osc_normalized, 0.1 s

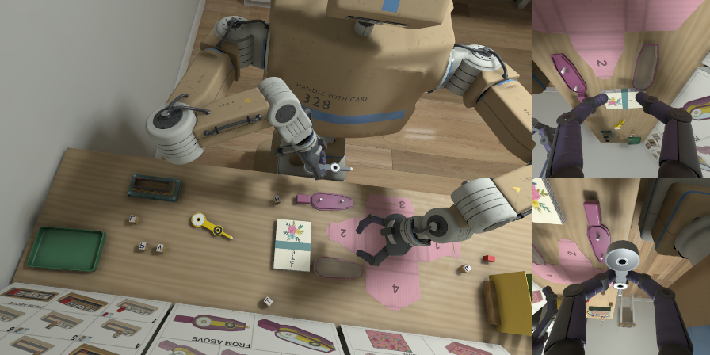R 230 -18 930, -3 47 -88, -100 -7 -1, 12, tips 0 -15 145, 0 14 146. L 421 88 922, 1 -41 -91, 100 2 0, 40, tips 0 29 145, 0 -27 146. Base. Camera 597 -161 1693, -38 -1 -92, -11 99 4

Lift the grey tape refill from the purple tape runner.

[0.002, 0.000, -0.001, 0.000, 0.000, 0.000, 0.99, 0.000, 0.000, 0.000, 0.000, 0.000, 0.000, 0.002, 0.000, -0.001, 0.000, 0.000, 0.000, 0.30, 0.000, 0.027, 0.007, 0.000, -0.036, 0.008, 0.000, 0.000, 0.000]
